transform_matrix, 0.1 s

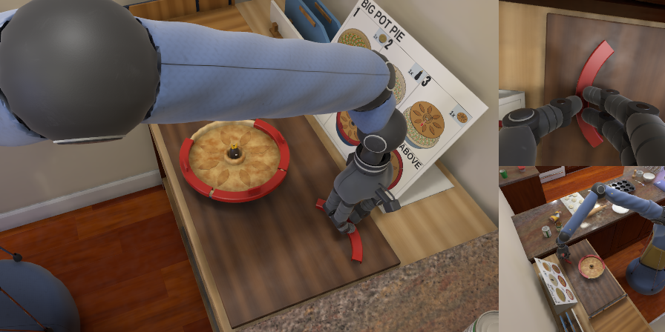R 631 -889 47, 0 0 -100, -87 50 0, 0, tips 0 -11 177, 15 10 178, -15 11 178. Base. Camera 113 -999 819, 51 36 -78, 58 -81 0
matrix: -0.497 -0.868 0.002 0.631 -0.868 0.497 0.000 -0.889 -0.001 -0.002 -1.000 0.047; gripper: 0.000; thumb: 0.000 -0.011 0.177; index: 0.015 0.010 0.178; middle: -0.015 0.011 0.178
base: 0.000 0.000 0.000

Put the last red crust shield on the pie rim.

matrix: -0.497 -0.868 0.003 0.631 -0.868 0.497 -0.001 -0.889 -0.001 -0.003 -1.000 0.049; thumb: 0.000 -0.003 0.173; index: 0.015 0.004 0.176; middle: -0.015 0.005 0.176
